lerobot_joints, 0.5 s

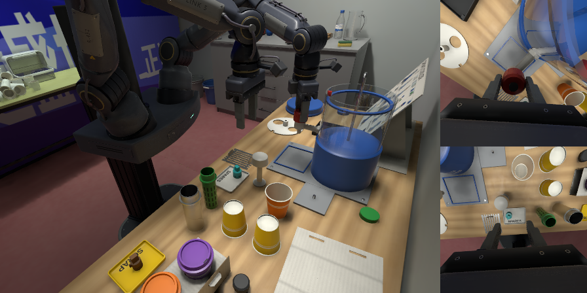R joints -2 30 17 97 -31 64 48, 466 -143 248, 0 0 -100, -25 -97 0, 50. L joints -5 60 26 63 -44 73 -119, 590 48 185, 1 1 -100, 37 -93 -1, 46. Torso joints 500. Base. Camera 632 -691 543, -35 76 -55, 93 37 -7
{"right_j1.pos": -1.6, "right_j2.pos": 29.8, "right_j3.pos": 17.2, "right_j4.pos": 97.1, "right_j5.pos": -31.0, "right_j6.pos": 63.9, "right_j7.pos": 47.9, "right_grip.pos": 45, "left_j1.pos": -5.3, "left_j2.pos": 60.2, "left_j3.pos": 26.4, "left_j4.pos": 63.4, "left_j5.pos": -44.4, "left_j6.pos": 73.4, "left_j7.pos": -119.1, "left_grip.pos": 42, "t1.pos": 500.0, "forward.pos": 0.0, "left.pos": 0.0, "turn_left.pos": 0.0}

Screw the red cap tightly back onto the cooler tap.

{"right_j1.pos": -1.6, "right_j2.pos": 29.8, "right_j3.pos": 17.2, "right_j4.pos": 97.1, "right_j5.pos": -31.0, "right_j6.pos": 63.9, "right_j7.pos": 47.9, "right_grip.pos": 45, "left_j1.pos": -5.6, "left_j2.pos": 59.5, "left_j3.pos": 26.8, "left_j4.pos": 62.8, "left_j5.pos": -44.0, "left_j6.pos": 74.8, "left_j7.pos": -120.2, "left_grip.pos": 59, "t1.pos": 500.1, "forward.pos": -0.2, "left.pos": 0.0, "turn_left.pos": 0.0}
